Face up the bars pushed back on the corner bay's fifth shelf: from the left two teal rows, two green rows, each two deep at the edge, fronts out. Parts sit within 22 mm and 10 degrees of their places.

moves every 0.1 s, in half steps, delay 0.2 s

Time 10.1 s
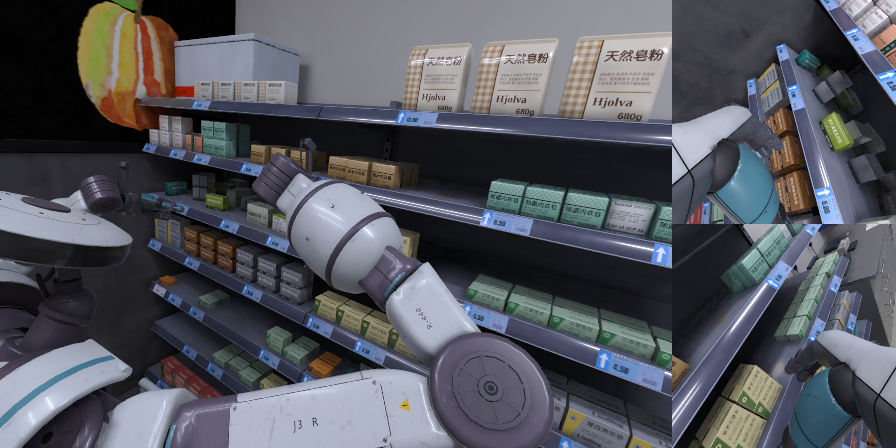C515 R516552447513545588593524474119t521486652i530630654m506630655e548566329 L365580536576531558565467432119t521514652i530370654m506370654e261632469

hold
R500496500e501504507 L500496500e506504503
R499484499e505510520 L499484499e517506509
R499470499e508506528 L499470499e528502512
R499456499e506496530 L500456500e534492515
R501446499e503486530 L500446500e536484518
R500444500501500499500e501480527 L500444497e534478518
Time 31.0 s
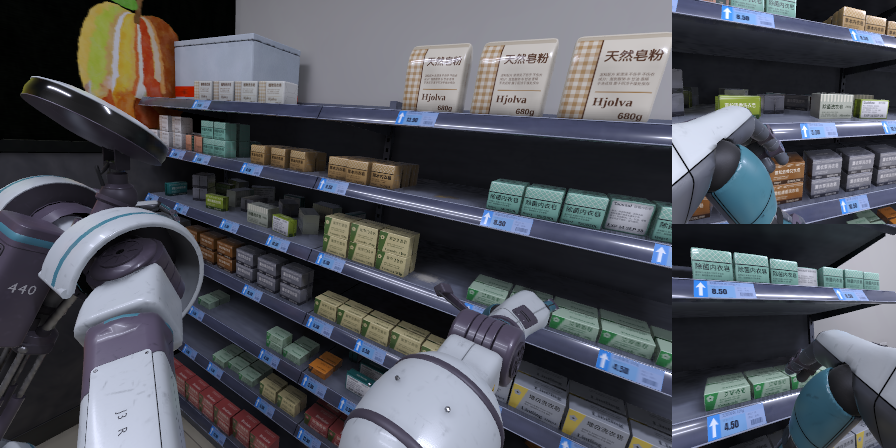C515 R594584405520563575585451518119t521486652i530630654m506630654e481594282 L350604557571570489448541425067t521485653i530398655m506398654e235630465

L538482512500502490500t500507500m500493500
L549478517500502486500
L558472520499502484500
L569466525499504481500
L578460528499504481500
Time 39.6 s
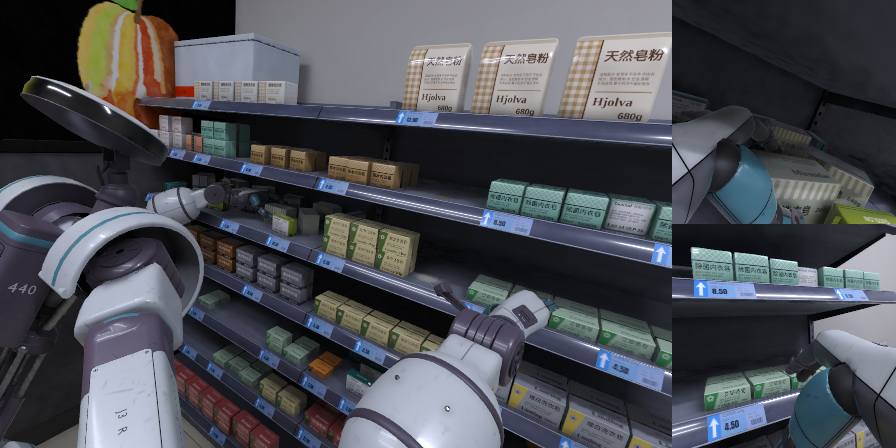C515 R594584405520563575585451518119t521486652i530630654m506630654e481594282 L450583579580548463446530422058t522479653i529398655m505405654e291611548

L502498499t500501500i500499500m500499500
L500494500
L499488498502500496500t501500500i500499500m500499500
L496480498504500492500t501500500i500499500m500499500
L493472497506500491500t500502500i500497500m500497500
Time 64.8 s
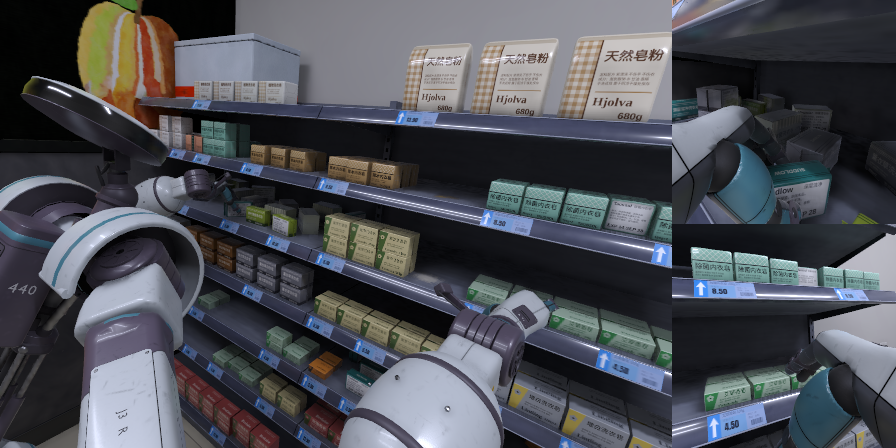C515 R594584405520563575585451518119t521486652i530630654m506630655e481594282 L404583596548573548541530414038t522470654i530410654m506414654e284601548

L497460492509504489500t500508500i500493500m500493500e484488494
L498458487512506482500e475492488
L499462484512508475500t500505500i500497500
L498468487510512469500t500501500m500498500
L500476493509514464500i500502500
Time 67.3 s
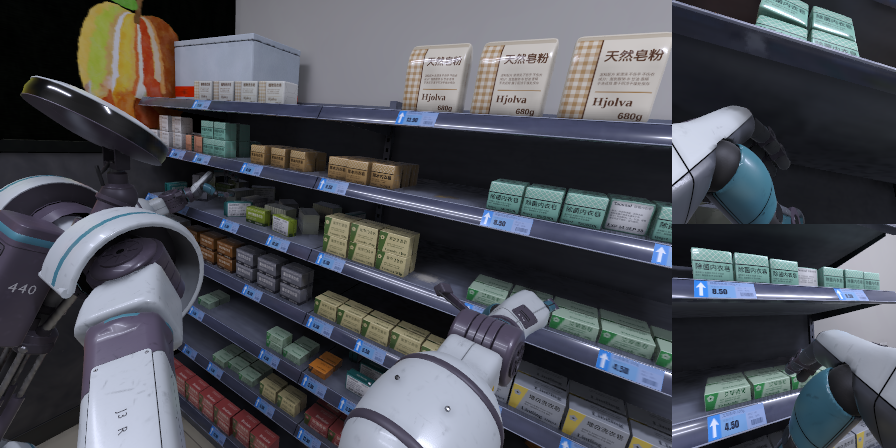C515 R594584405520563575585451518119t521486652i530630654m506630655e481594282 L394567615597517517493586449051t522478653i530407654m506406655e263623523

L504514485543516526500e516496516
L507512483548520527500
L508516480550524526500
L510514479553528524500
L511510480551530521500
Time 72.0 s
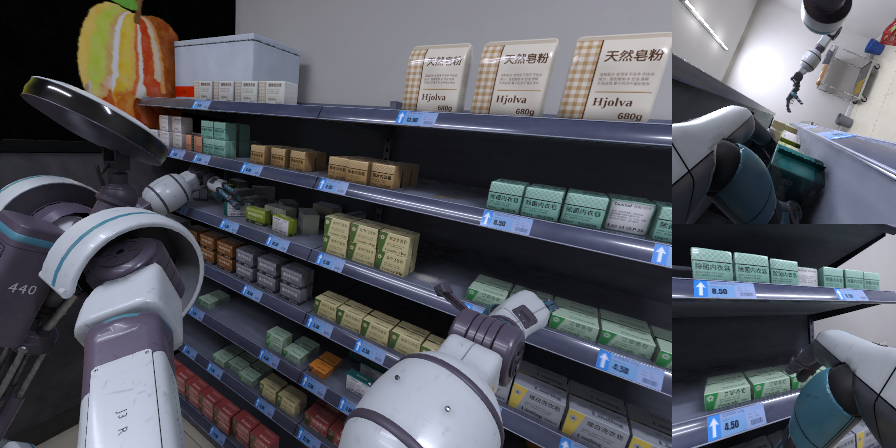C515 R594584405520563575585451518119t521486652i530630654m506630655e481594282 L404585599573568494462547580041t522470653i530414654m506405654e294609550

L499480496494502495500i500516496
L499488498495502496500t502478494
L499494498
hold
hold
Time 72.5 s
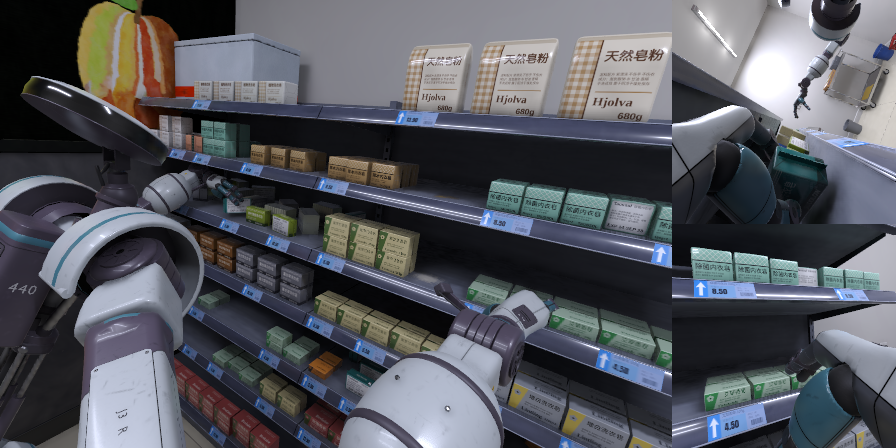C515 R594584405520563575585451518119t521486652i530630654m506630654e481594282 L404581598576564491466552578037t522469653i530415654m506408653e295610551

L498494497497500495500
L494488495496498491500
L487484492494494485500
L481480491495490479500
L476482490495484472500
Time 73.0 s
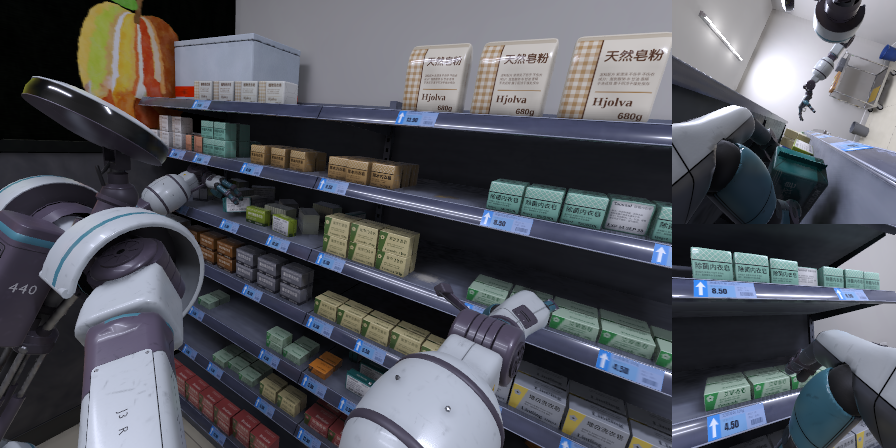C515 R594584405520563575585451518119t521486652i530630654m506630655e481594282 L403580597579561490467555577037t522469653i530415654m506408653e295611550

L474480491497480468500
L477482494497476468500
L480482499501474470500
L483484504502472472500
L487484509503470473500
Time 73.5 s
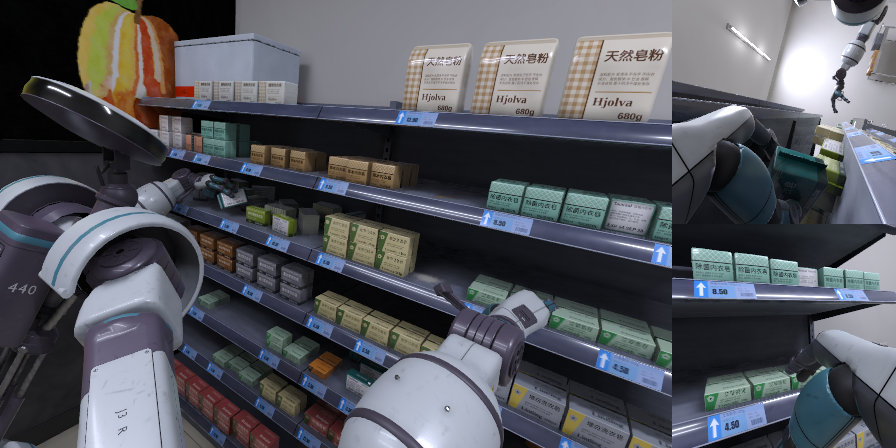C515 R594584405520563575585451518119t521486652i530630654m506630655e481594282 L398574596592540502470565570037t522469653i530415654m506408653e283619541

L488488514503466476500
L488492518501462477500e486556451
L487494524501456477500
L488496528501450477500
L483496529501444480500
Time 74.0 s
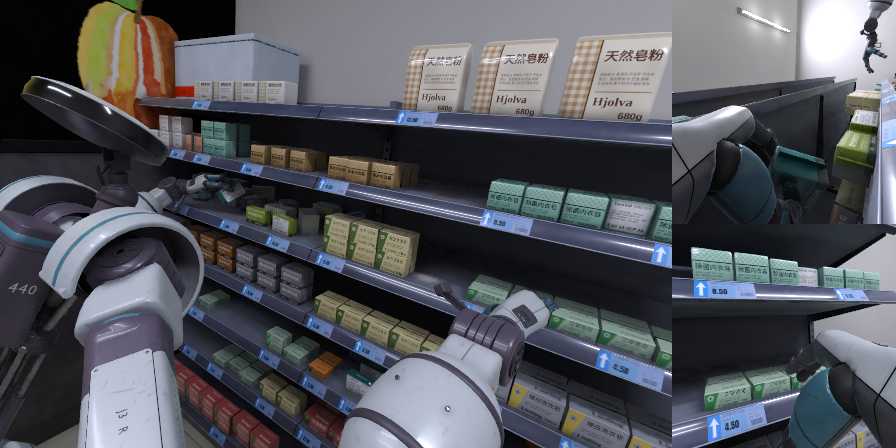C515 R594584405520563575585451518119t521486652i530630654m506630655e481594282 L395570600593519531465571561037t522469653i530415654m506408653e276631529

L482498527497442482500
L478496525497444485500
L479496522498448487500
L478496520498452490500
L479498519497456492500
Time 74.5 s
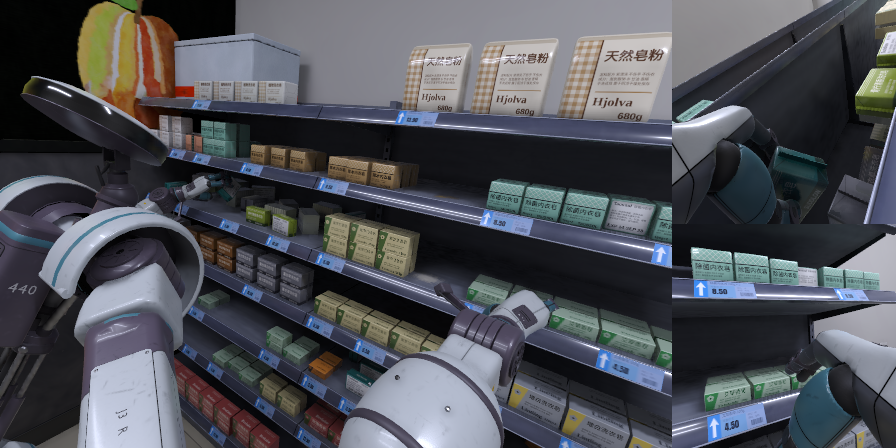C515 R594584405520563575585451518119t521486652i530630654m506630654e481594282 L389568609570507571452578540037t522469653i530415654m506408653e269639516

L477498519497460495500
L478502518495462496500
L479502519492464499500e440360522
L478504520488464501500e451350527
L475506520482462505500e466342531
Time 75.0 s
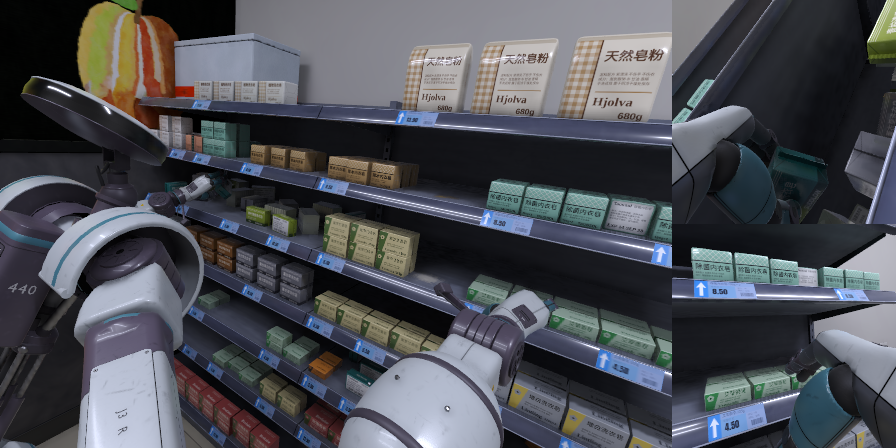C515 R594584405520563575585451518119t521486652i530630654m506630654e481594282 L382568615541507591447583518037t522469653i530415654m506408653e252620514

L469510519477460509500e479352529
L463510516472460512500e491366526
L454514515468460513500
L450512513464462515500
L449514511463466516500
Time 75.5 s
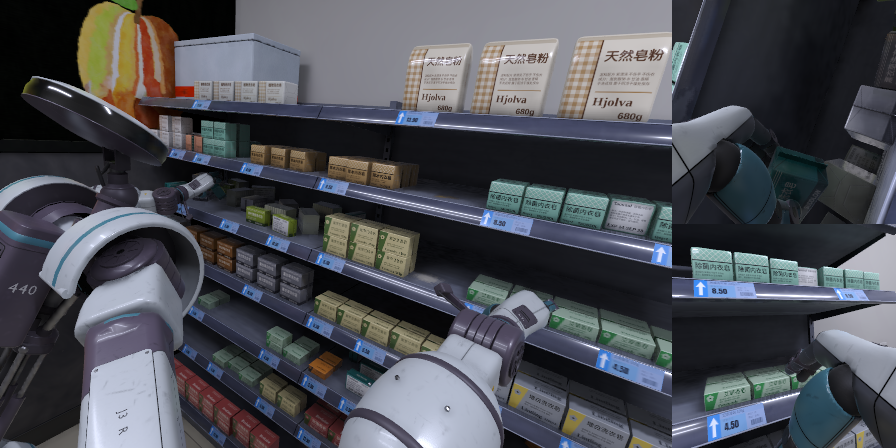C515 R594584405520563575585451518119t521486652i530630654m506630655e481594282 L373572621510527596442580484037t522469653i530415654m506408653e244586520

L452512512463470516500
L456510514463472516500
L462508519464476515500
L467508523464480515500
L472508529466482514500
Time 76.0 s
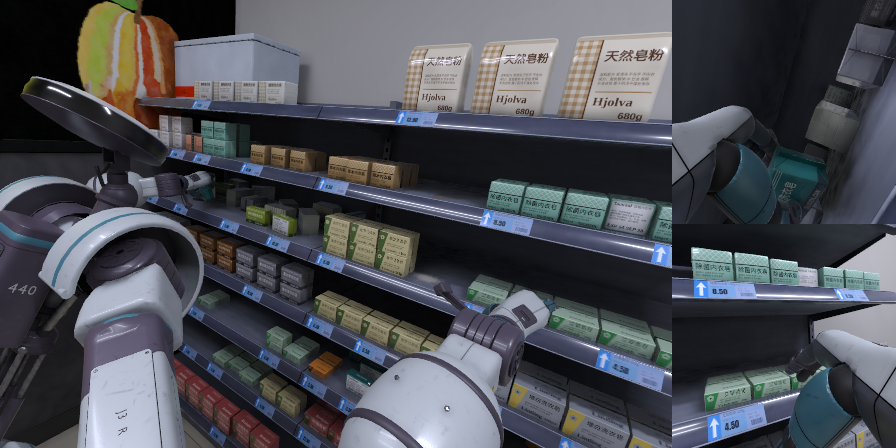C515 R594584405520563575585451518119t521486652i530630654m506630655e481594282 L359577623479554581442560445037t522469653i530415654m506408653e248584525

L480510531468486513500
L489516530472490509500
L496520525479492508500
L498520518485496506500
L499518513491498504500
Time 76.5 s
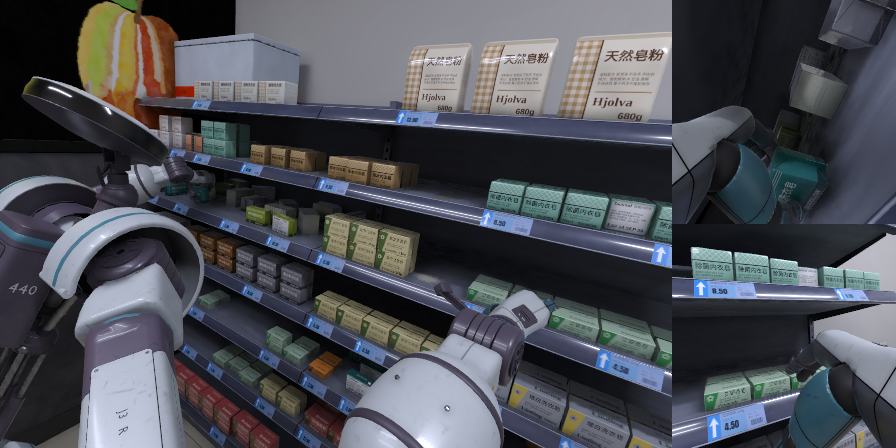C515 R594584405520563575585451518119t521486652i530630654m506630654e481594282 L353581630463571560445535425037t522469653i530415654m506408653e260594534

hold
hold
hold
hold
Le494486499
Le489470498
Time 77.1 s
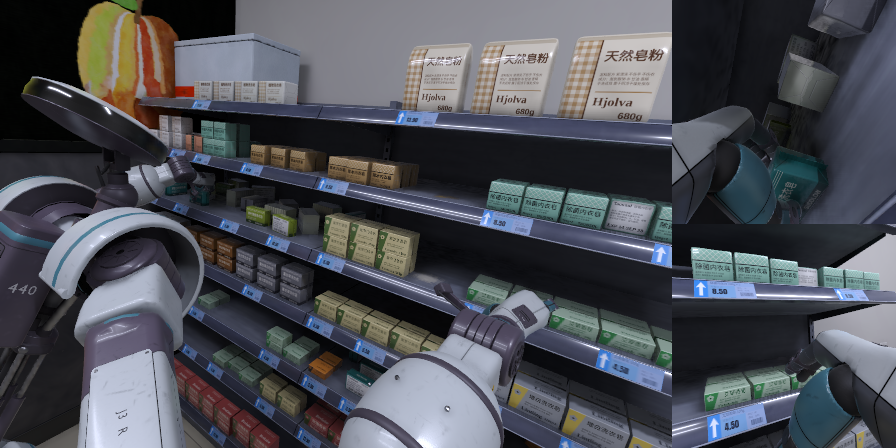C515 R594584405520563575585451518119t521486652i530630654m506630654e481594282 L352585632460573555445529422037t522469653i530415654m506408653e264597537

L500498500e483458497
Le483454497
Le485458496
Le488460496
Le487466495
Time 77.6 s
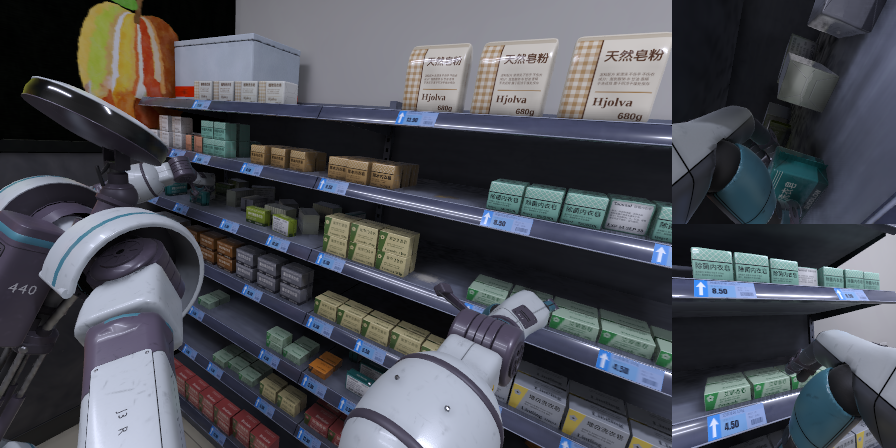C515 R594584405520563575585451518119t521486652i530630654m506630655e481594282 L352585632460573555445529422037t522469653i530415654m506408653e261590536

Le490468497
Le489472495
Le493474497
Le492474496
Le492476496
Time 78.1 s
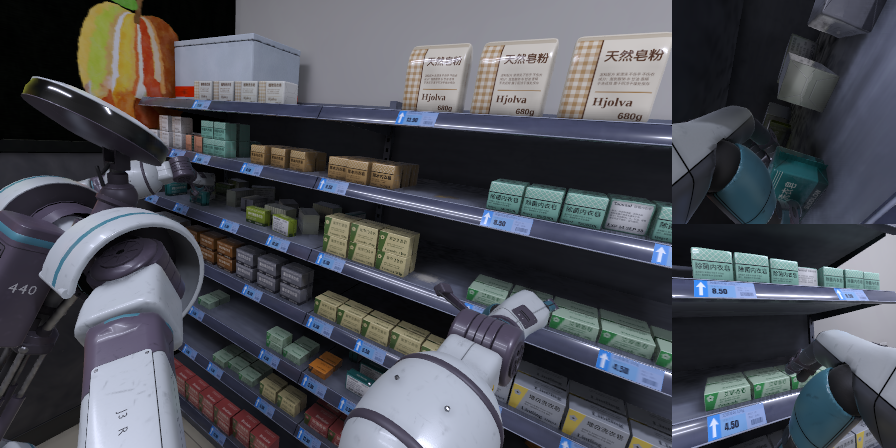C515 R594584405520563575585451518119t521486652i530630654m506630655e481594282 L352585632460573556445529422037t522469653i530415654m506408653e258581536

Le496478498
Le496480498
hold
Le496482498
hold
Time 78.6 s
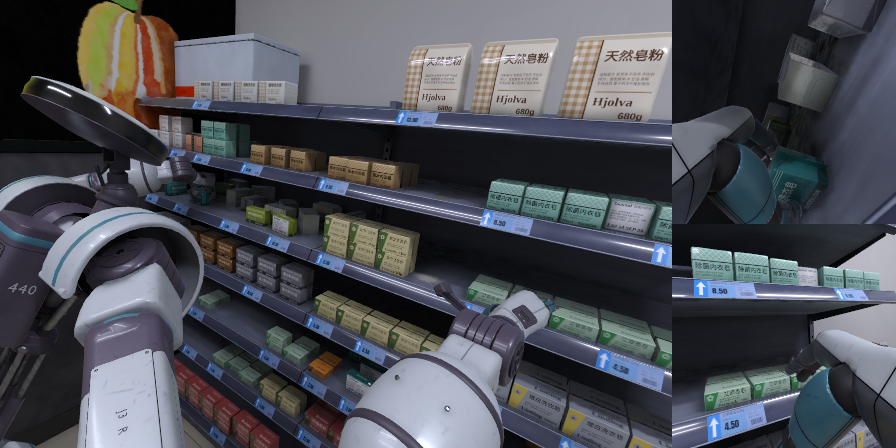C515 R594584405520563575585451518119t521486652i530630654m506630655e481594282 L352585632460573556445529422037t522469653i530415654m506408653e257575535

hold
hold
hold
Lt501485497i499510498m500502500
L500494500t500496499i500502499m500501500
Lt500501500i500499500m500499500
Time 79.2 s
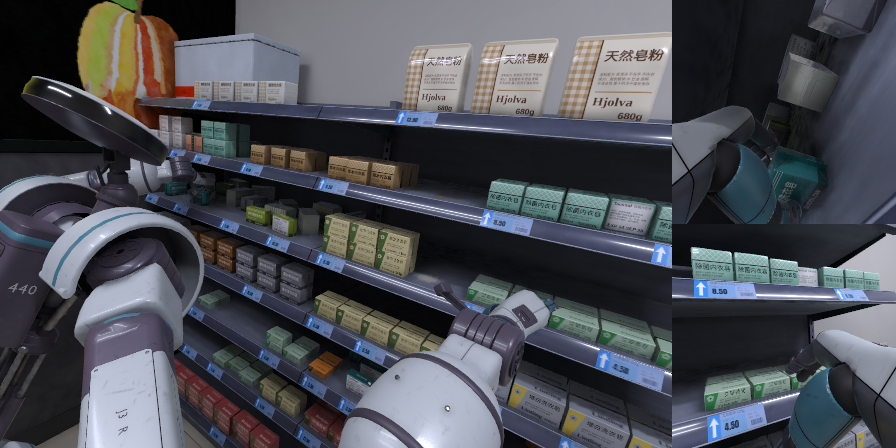C515 R594584405520563575585451518119t521486652i530630654m506630655e481594282 L352585632460573555445529422037t522469653i530415654m506408653e256573534

L502492499
L504494495503500500500t500501500m500498500
L507490493506500501500t500501500i500499500m500498500
L506482488511500502500t500504500i500497500m500496500
L506470484516500501500i500496500m500497500
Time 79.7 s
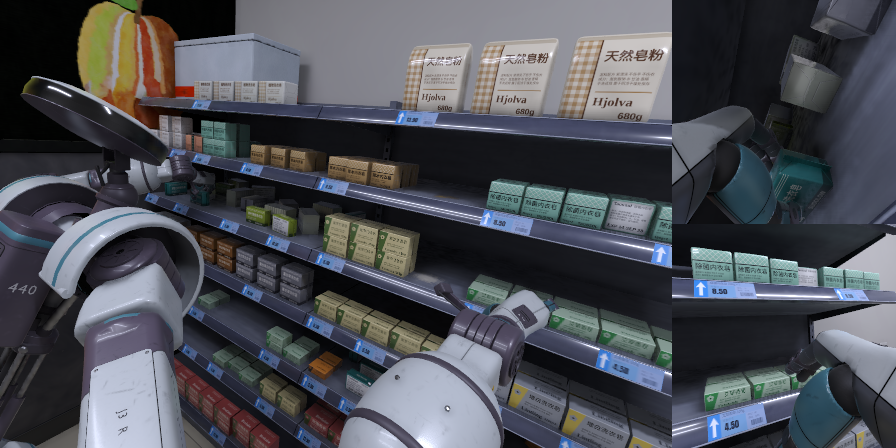C515 R594584405520563575585451518119t521486652i530630654m506630654e481594282 L353583632460573556445530422040t522470653i530413654m506407654e257573535

L502466479519500499500i500498500m500499500
L501470473520498498500t500501500m500502500
L505478462522498497500
L514486454524498496500t500503500i500498500m500502500
L532496448523498491500
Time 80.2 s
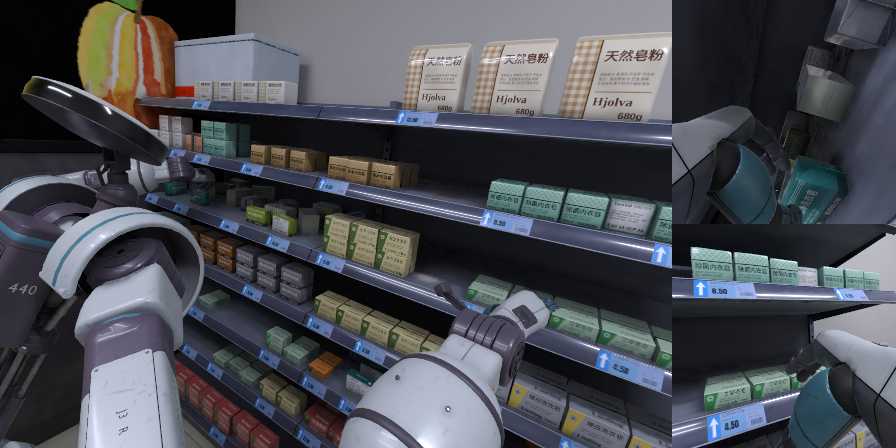C515 R594584405520563575585451518119t521486652i530630654m506630654e481594282 L354576628460565565445540427047t522474653i530410654m506404654e255573533

L551504447520500486500i500498500
L573512454516506477500m500501501
L585516465511510470500i499499501e531516527
L597510474507514461500i499499500
L601502481505518455500
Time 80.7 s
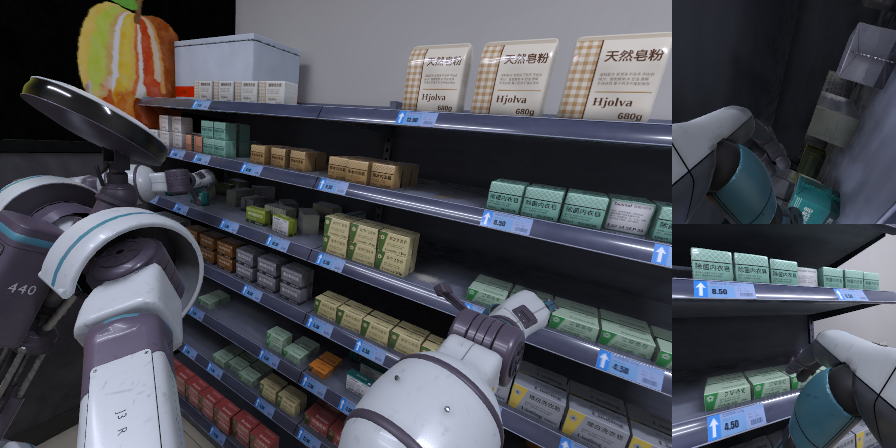C515 R594584405520563575585451518119t521486652i530630654m506630655e481594282 L364575616468556576451559436050t522477653i530408654m506406654e256575534

L601498483500520451500
L598496483495522447500
L593496484491522445500
L586496484489522446500e529520517
L583494486485522447500e529516517
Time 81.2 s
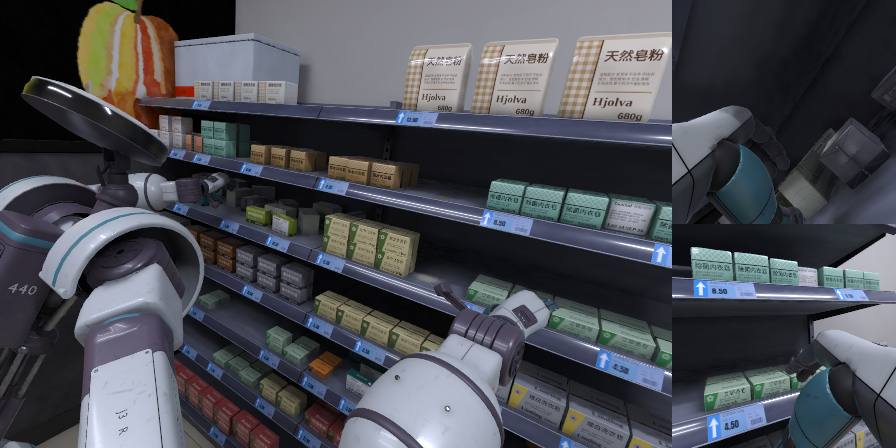C515 R594584405520563575585451518119t521486652i530630654m506630654e481594282 L390576610503560580469576443050t522477653i529407654m506407655e265581541

L579490491482522447500
L574490502481520448500
L571488514483520451500
L562488537484518453500
L553486555486514456500e534528513
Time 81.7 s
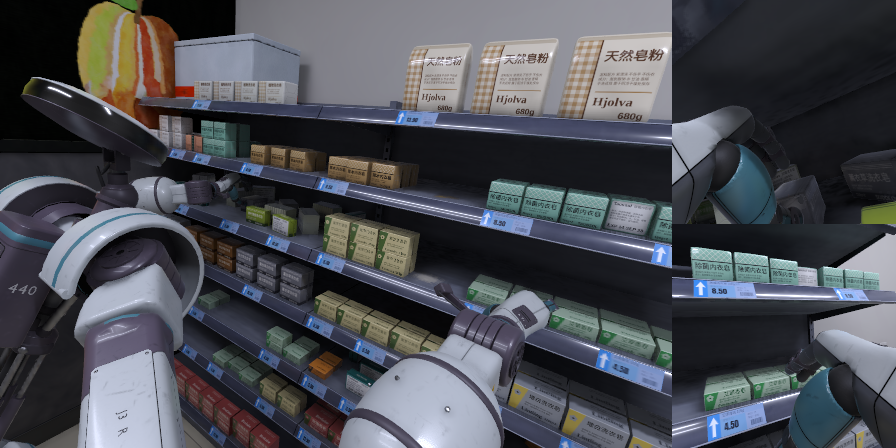C515 R594584405520563575585451518119t521486652i530630654m506630654e481594282 L413574607545559567495576436050t522477653i529407654m506407655e274587546

L542486571488512462500e534522513
L531486576490510468500
L521490576491508477500
L513488571493506483500
L509488562495504489500
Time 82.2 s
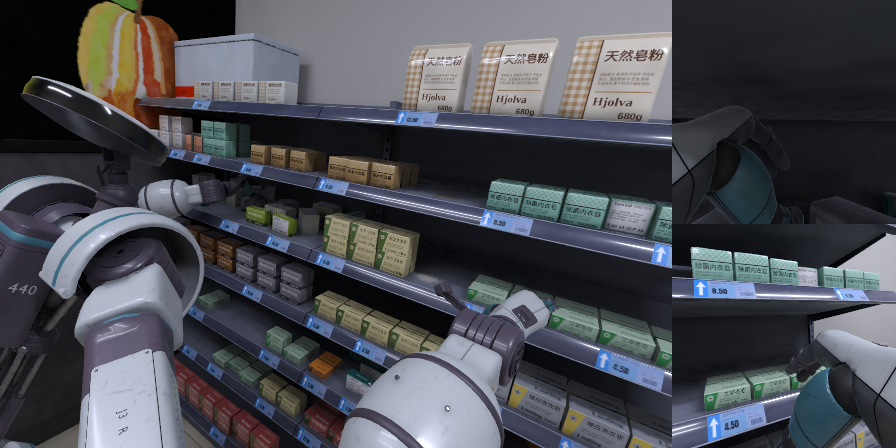C515 R594584405520563575585451518119t521486652i530630654m506630654e481594282 L428570620572546552511566426050t522477653i529407654m506407655e282594550

L508490553497502492500e521498510
L507490541498502497500
L505494531498502497500
L500498517499500498500
hold
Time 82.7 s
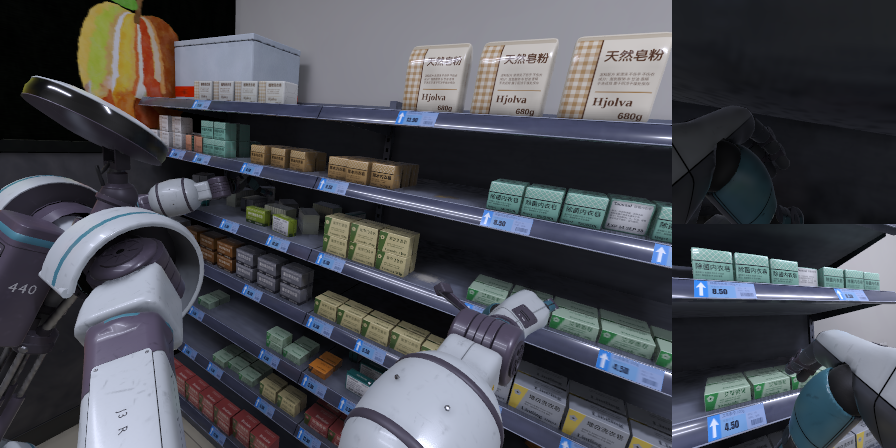C515 R594584405520563575585451518119t521486652i530630654m506630654e481594282 L431567635578542547514561422050t522477653i529407654m506407655e288594552

L498498501
hold
L501500502t500503501i500498501m500498500
L504500509t500506501i500495501m500494500
L507498520498502501500t500508500i500493500m500492500
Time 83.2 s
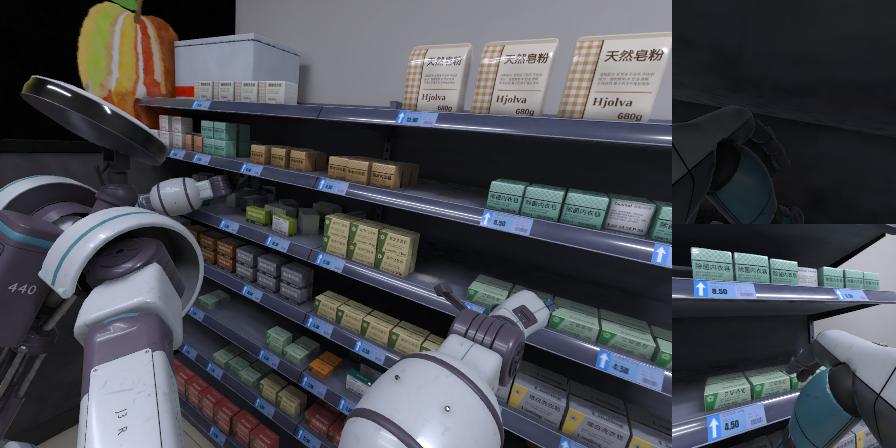C515 R594584405520563575585451518119t521486652i530630654m506630655e481594282 L431566637578541546515560422050t522477653i529407654m506407655e289595552

L513500532498504504500
L519502541496504505500t500503500
L529508545497504510500
L539508546498506514500e545472522
L557514543498508518500e557466526
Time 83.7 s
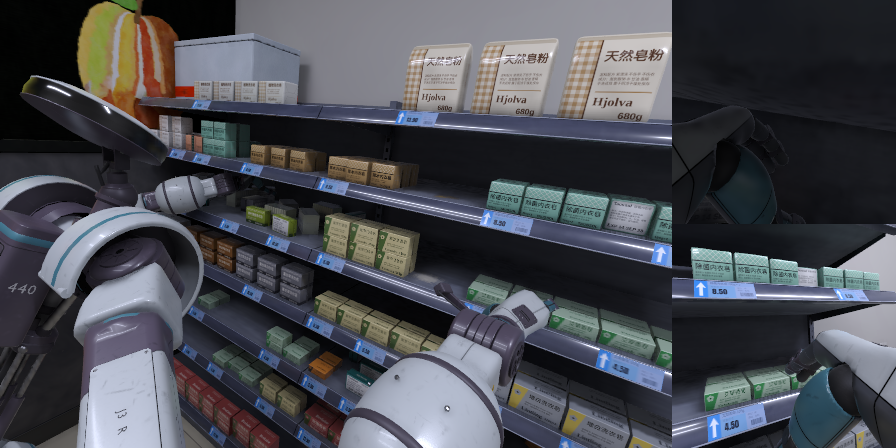C515 R594584405520563575585451518119t521486652i530630654m506630655e481594282 L435567644578545544511559420066t521485653i529399655m506399655e293594554

L567512541498508518500e567466526
L577512529500510514500e573474524
L578506521501512509500
L577502505501512504500
L573496493501512502500
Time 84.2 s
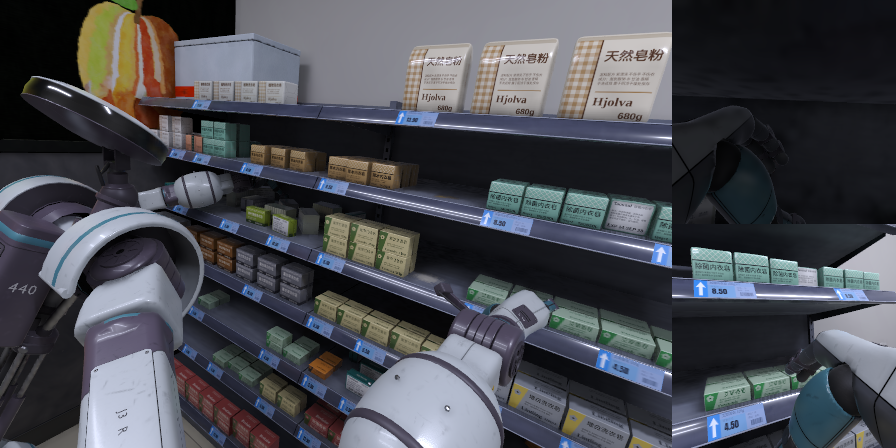C515 R594584405520563575585451518119t521486652i530630654m506630655e481594282 L451570653574556537496559419066t521485653i529399655m506398655e308586560

L568496475500514500500
L561496462500514500500e531492505
L553500451500514500500e519494503
L549504444500514500500e514494502
L543508443501514502500
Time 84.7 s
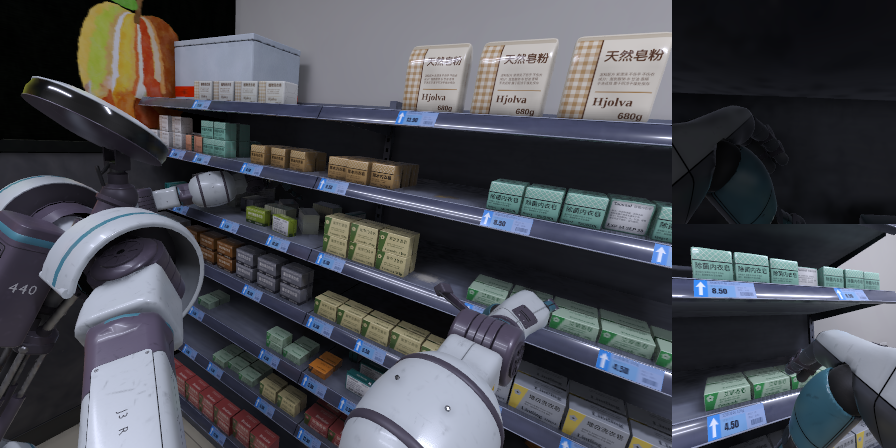C515 R594584405520563575585451518119t521486652i530630654m506630654e481594282 L468570648577557528486559420066t521485653i529399655m506398655e321584563

L543508446500514503500
L539510458500512503500
L537510469501510504500
L531512481499508506500
L524506488498506504500
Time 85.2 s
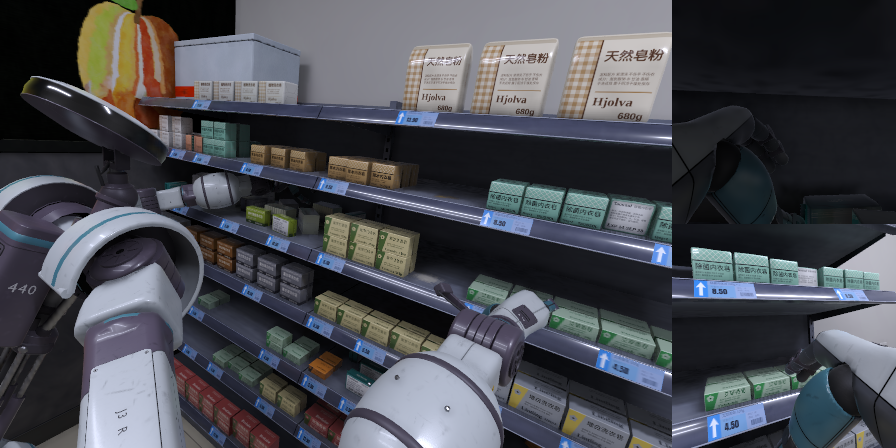C515 R594584405520563575585451518119t521486652i530630654m506630654e481594282 L479572635579558520476559423066t521485653i529399655m506398655e324583564

L513502494
hold
hold
L498500501
L501500502
L507502500501502502500
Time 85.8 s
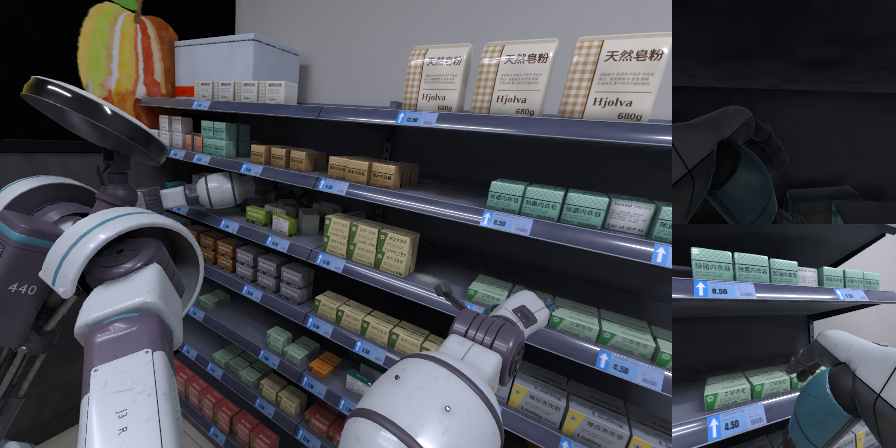C515 R594584405520563575585451518119t521486652i530630654m506630654e481594282 L483574633578560516472557423066t521485653i529399655m506398655e327582564

L513504498501506504500
L520508501497506507500
L523514506496506508500e522464504
L526522506492504510500
L524526503492504513500
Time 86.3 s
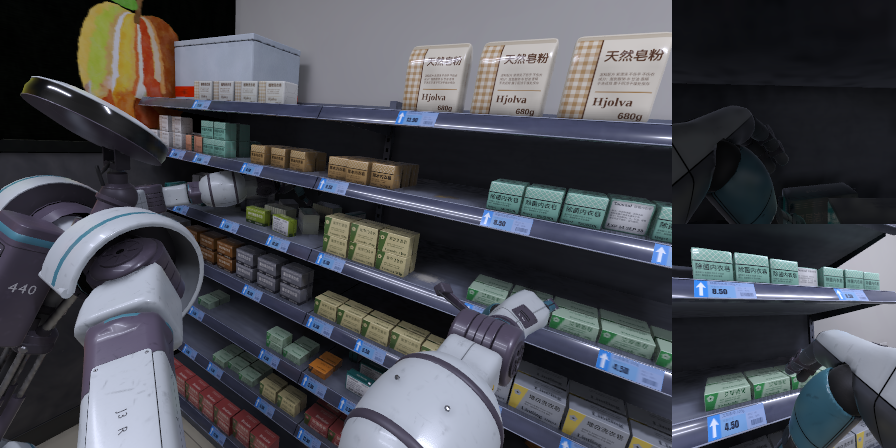C515 R594584405520563575585451518119t521486652i530630654m506630654e481594282 L486575633577563513468556424066t521485653i529399655m506398655e329579564

L520528498495504513500
L515524497498504514500
L512520496498506511500
L508512497500504507500
L503506498501502504500
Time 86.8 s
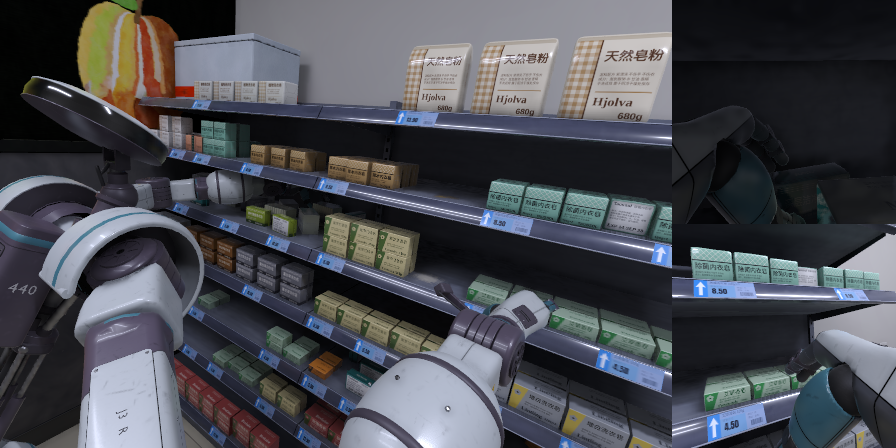C515 R594584405520563575585451518119t521486652i530630654m506630654e481594282 L491582633570571507459548423066t521485653i529399655m506398655e336572565

L502504499
hold
hold
L500502500t500498500i500502500m500502500
L500504500t500494500i500505500m500505500
L500504500m500505500
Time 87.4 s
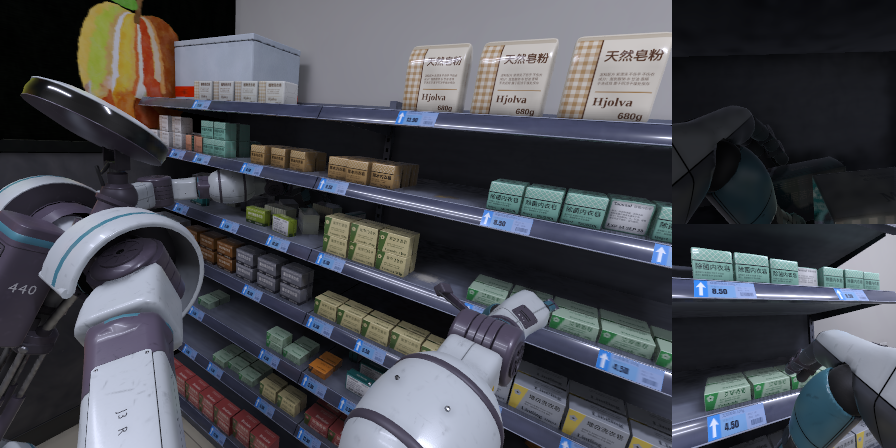C515 R594584405520563575585451518119t521486652i530630654m506630654e481594282 L492583632568573506456547423066t521485653i529399655m506398655e337570565

L500504500t500495500i500505500m500505500
L500504500t500496500i500505500m500505500
L500504500t500496500i500505500m500505500
Lt500496500i500499500m500505500
Lt500496500m500505500
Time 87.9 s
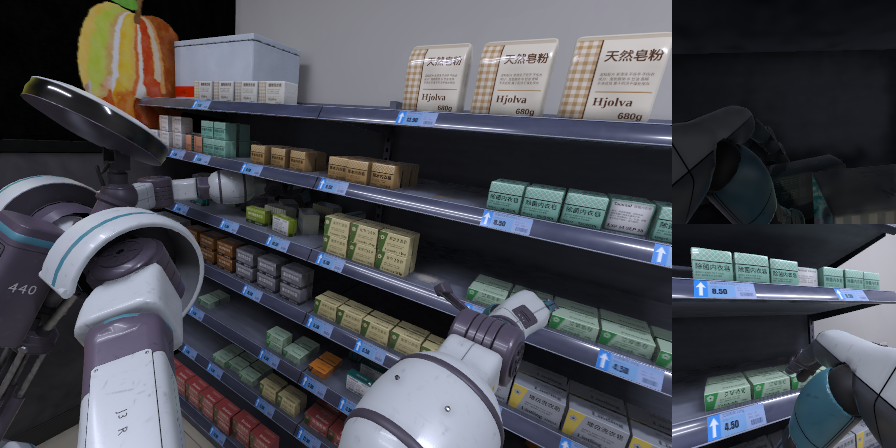C515 R594584405520563575585451518119t521486652i530630654m506630654e481594282 L492584632568573506456547423053t522479654i529405655m506405655e337571565

Lt500496500m500505500
Lt500495500m500505500
Lt500495500m500505500
Lt499500500m500505500
Lt500495499i500503500m500502499
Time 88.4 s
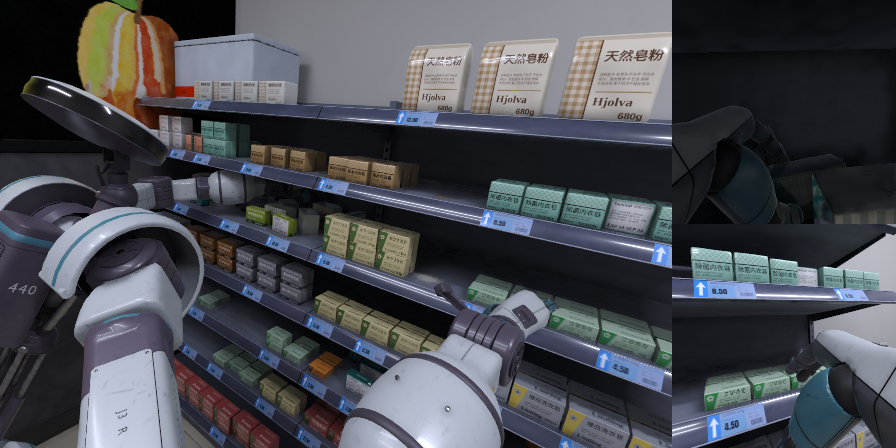C515 R594584405520563575585451518119t521486652i530630654m506630654e481594282 L492585632568573506456547423044t522473654i529404655m506413655e337571565

Lt501485497i500510499m500504498
L496496501500500497500t502476494i500515498m500507497
L494488502501498494500t502475493i500514497m500508497e490500500
L491484504503496493500t502475493i500515497m500510497e491502501
L494484502503496493500m500511497
L494490499
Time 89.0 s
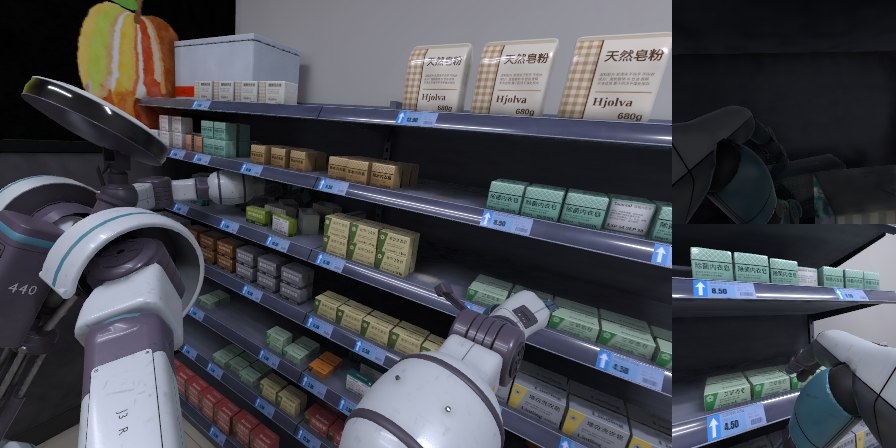C515 R594584405520563575585451518119t521486652i530630654m506630654e481594282 L491584632569572507457548423036t522468653i529409654m506415654e336571565

hold
hold
L500496500
hold
L494494499502498496500
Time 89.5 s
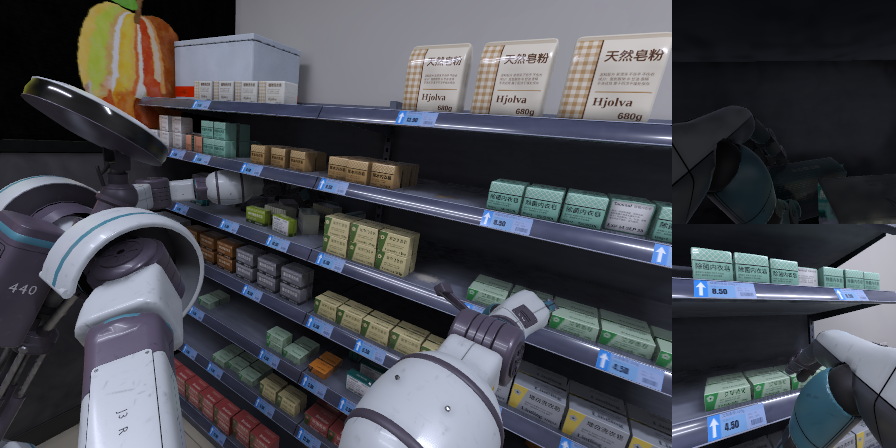C515 R594584405520563575585451518119t521486652i530630654m506630654e481594282 L490582633571570509460550423035t521469653i530411654m505417654e335572565

L487490499503496493500
L476484500502494489500
L468478503502492486500
L455472509500492483500
L446468513499494481500
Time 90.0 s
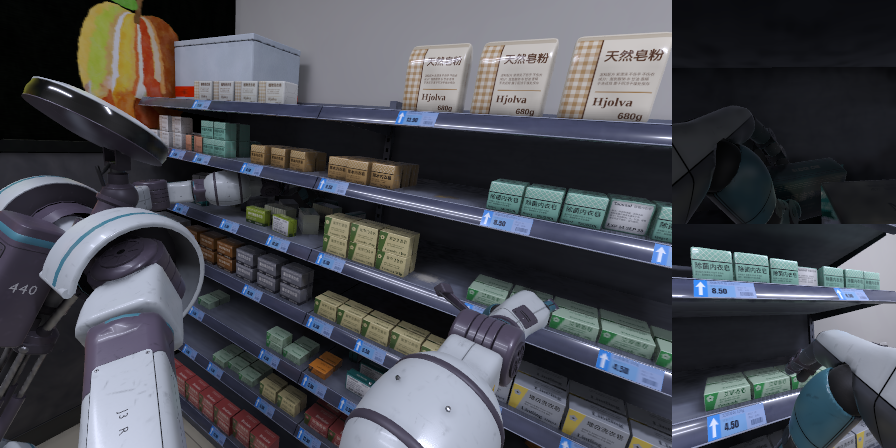C515 R594584405520563575585451518119t521486652i530630654m506630654e481594282 L488580633573567512464553423035t521469653i530411654m505417654e332575565

L433466523498498480500e444518493
L425466528497500478500e435508491
L418468526497502478500
L418476518495504479500
L417478507496504483500
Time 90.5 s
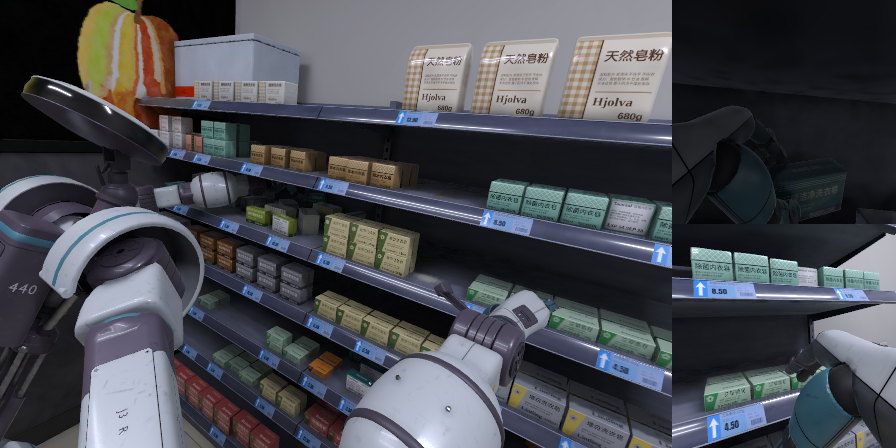C515 R594584405520563575585451518119t521486652i530630654m506630654e481594282 L474571637583555514476557421035t521469653i530411654m505417654e320581563

L419484496495502486500
L419488486496502488500
L419496478498504487500
L421498470501504487500
L426500461502504486500
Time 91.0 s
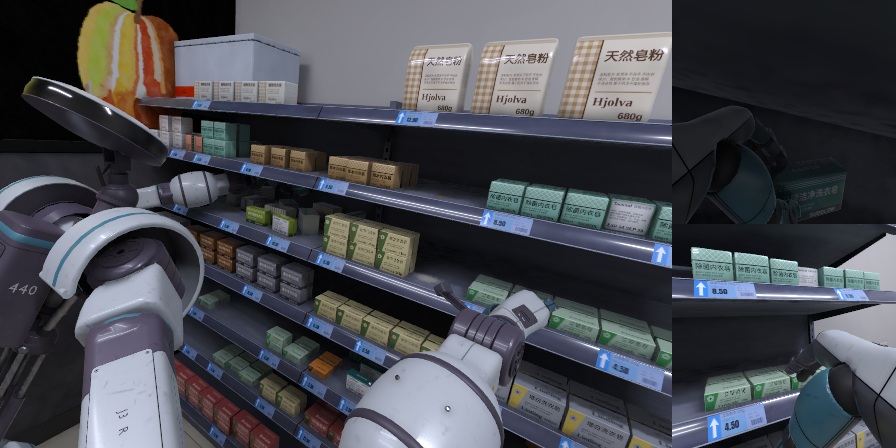C515 R594584405520563575585451518119t521486652i530630654m506630654e481594282 L454566638590543511483557419034t521469653i530411654m505417654e302584559

L440502452502506486500
L452506446501506487500
L462508439500504490500e455542468
L467510432497504492500
L467510418491502494500
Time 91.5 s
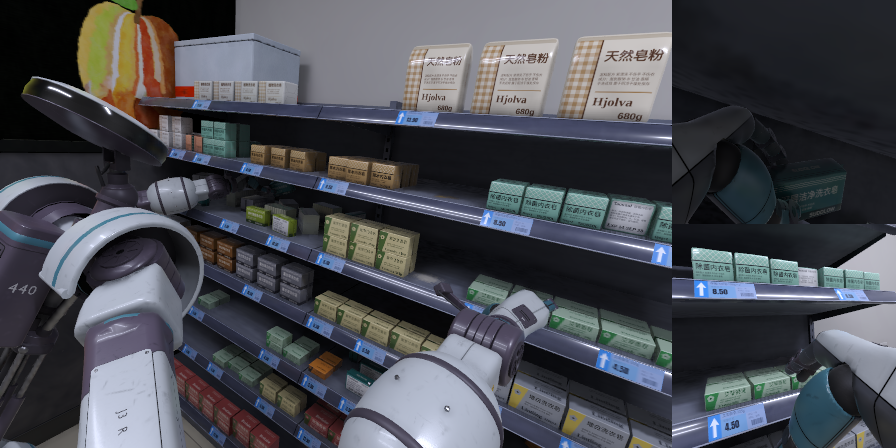C515 R594584405520563575585451518119t521486652i530630654m506630655e481594282 L436566628594533508486560421034t521469653i530411654m505417654e284594551

L463510409483500497500
L454504410475498503500
L447500420471498511500
L435502443473496517500
L426508464474496523500
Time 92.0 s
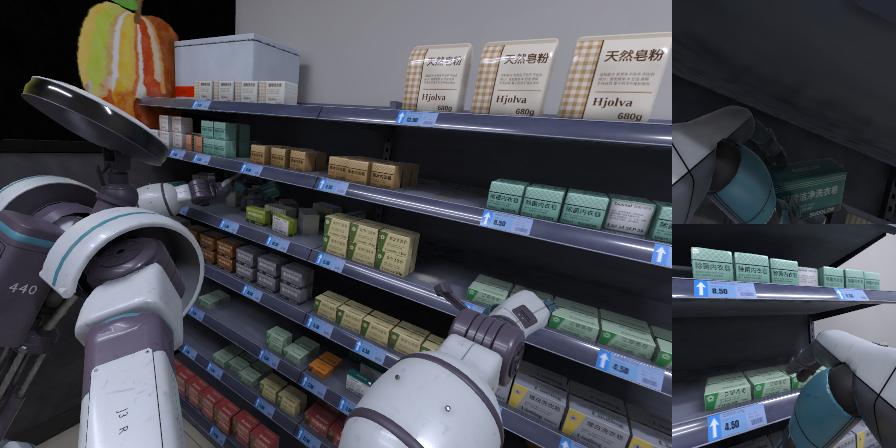C515 R594584405520563575585451518119t521486652i530630654m506630654e481594282 L427568608595530506489551415034t521469653i530411654m505417654e270599541

L418512484481498528500
L414514499487502531500
L420518505496506529500
L431518507503510529500
L451522503511516529500
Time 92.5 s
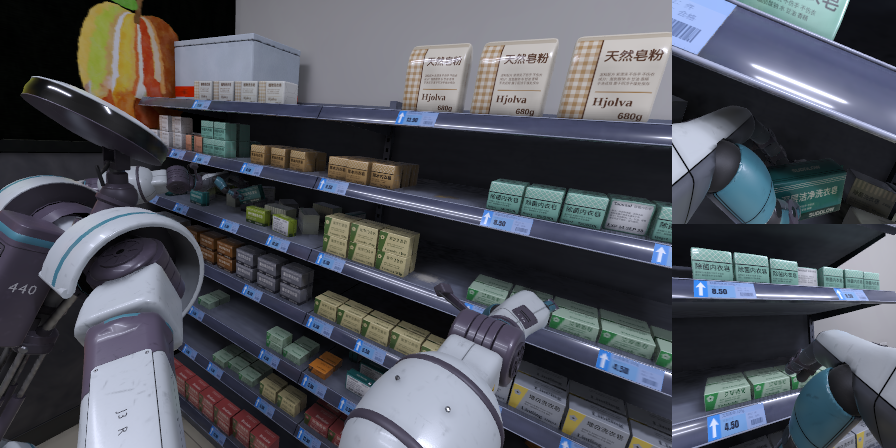C515 R594584405520563575585451518119t521486652i530630654m506630654e481594282 L407571599587549501483532407034t521469653i530411654m505417654e252578530

L469522497512520528500
L486526490514524527500
L497524485513524525500
L506524484509522520500
L511526485504520517500
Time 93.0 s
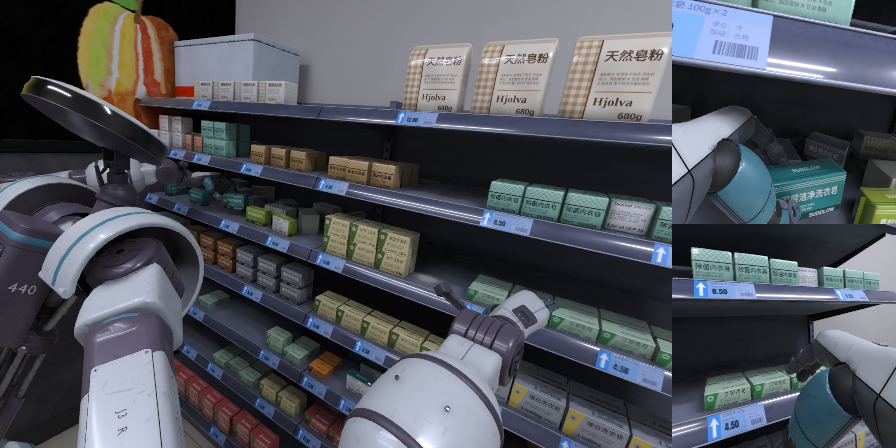C515 R594584405520563575585451518119t521486652i530630654m506630654e481594282 L395578599572569495462532413034t521469653i530411654m505417654e247572525

L510524490501514512500
L507520495500508507500
L503512498501504504500
hold
hold
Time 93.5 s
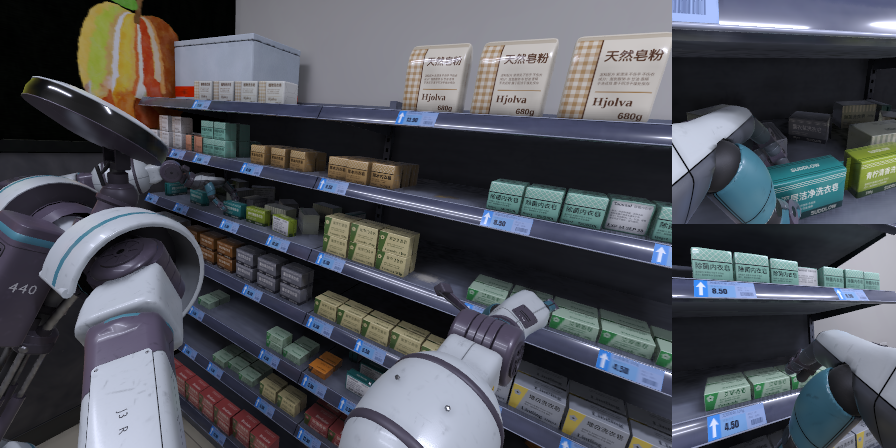C515 R594584405520563575585451518119t521486652i530630654m506630654e481594282 L397585596561579488446530421034t522468653i530411654m505417654e250575528

hold
Lt501488497i500506499m501505498
L502504499t499500500i500500501m500501500
L503502500t500501500i500499500m500499500
L503498500
L503492498499502498500t500501500i500499500m500499500
L504482492500502493500i500499500m500499500
L508470490499504488500t500505500i500495500m500495500
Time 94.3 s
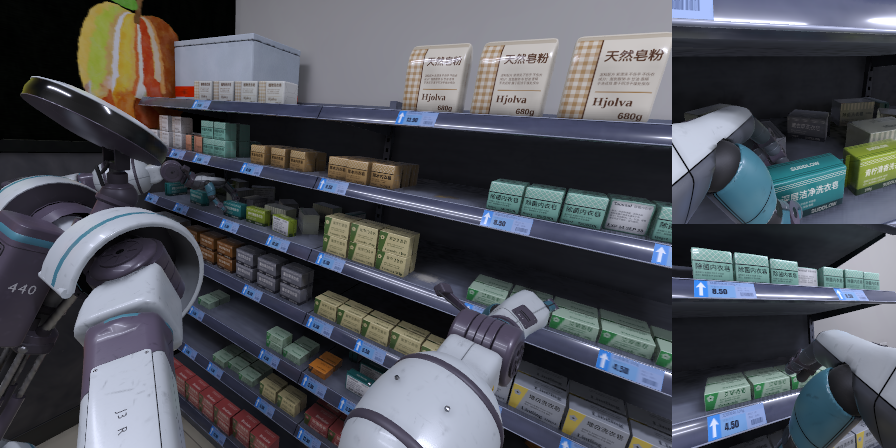C515 R594584405520563575585451518119t521486652i530630654m506630654e481594282 L397585595560579488445529422038t522470653i530410654m505415655e251575529

L508464487497506485500t499508500i500493500m500491500
L512464482493508480500t499506500i500494500m500493500
L517466476491510477500i500498500
L529470468488516472500i500501500
L541474461485520469500i500502500e514514512
